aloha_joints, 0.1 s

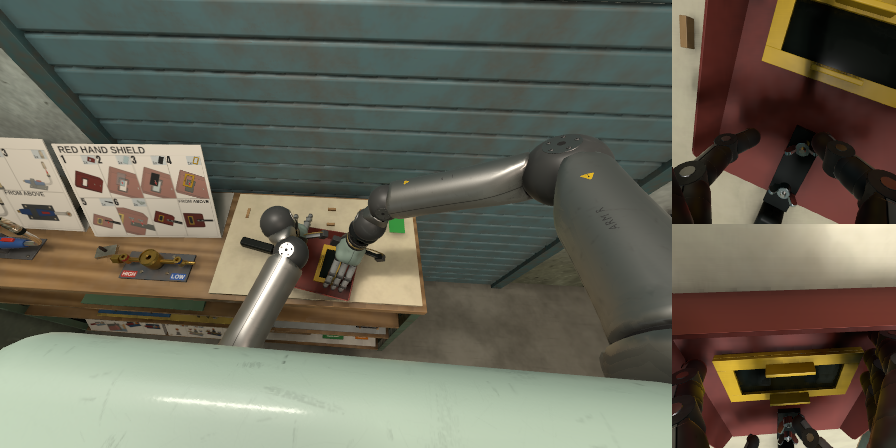R joints 80 14 -123 91 -37 -5 -9, 452 23 34, -1 30 -95, -99 10 4, 126, tips 0 -76 145, 23 74 146, 0 74 147, -23 74 147. L joints 0 -1 -21 104 50 -90 -26, 482 133 50, 23 -10 -97, -97 -8 -22, 42, tips 0 33 145, 23 -102 129, 0 -28 147, -23 -103 129. Torso joints 907. Base. Head 4 57. Camera 122 5 770, 54 4 -84, 8 -100 0
[-0.001, -0.019, -0.366, 1.817, 0.881, -1.569, -0.447, 0.34, 0.000, 0.033, 0.145, 0.023, -0.102, 0.129, 0.000, -0.028, 0.147, -0.023, -0.103, 0.129, 1.399, 0.244, -2.154, 1.589, -0.651, -0.090, -0.166, 1.00, 0.000, -0.076, 0.145, 0.023, 0.074, 0.146, 0.000, 0.074, 0.147, -0.023, 0.074, 0.147, 0.907, 0.000, 0.000, 0.000, 0.076, 1.001]

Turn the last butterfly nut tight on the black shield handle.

[-0.009, -0.015, -0.354, 1.828, 0.877, -1.573, -0.456, 0.35, 0.000, 0.034, 0.145, 0.023, -0.102, 0.130, 0.000, -0.028, 0.147, -0.023, -0.103, 0.129, 1.385, 0.242, -2.163, 1.576, -0.638, -0.096, -0.179, 1.00, 0.000, -0.074, 0.146, 0.023, 0.067, 0.149, 0.000, 0.074, 0.147, -0.023, 0.074, 0.147, 0.907, 0.000, 0.000, 0.000, 0.073, 1.001]
